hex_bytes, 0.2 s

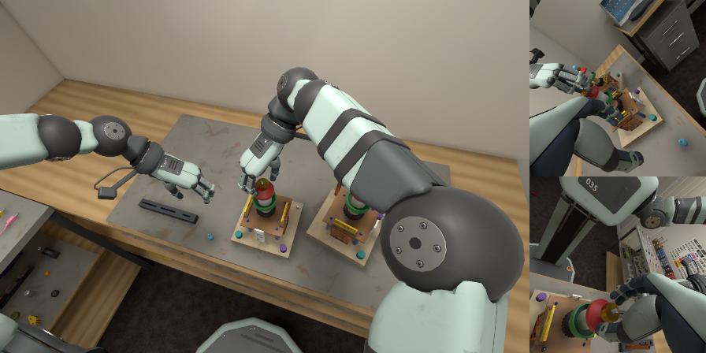R -34 438 274, 0 100 0, -81 0 -58, 37, tips 13 15 105, 20 64 105, 6 65 106, -8 34 55. L -193 471 267, 0 100 0, -99 0 12, 51, tips 13 -8 105, 20 -71 106, 5 -71 105, -8 -34 56. Base. Camera 675, -6 83 55, 100 7 0

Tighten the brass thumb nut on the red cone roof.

8068047F97FE7FF7E08B8800800800800800800800800800800800800800800800800800800615800800800800800800800800800800800800800800800
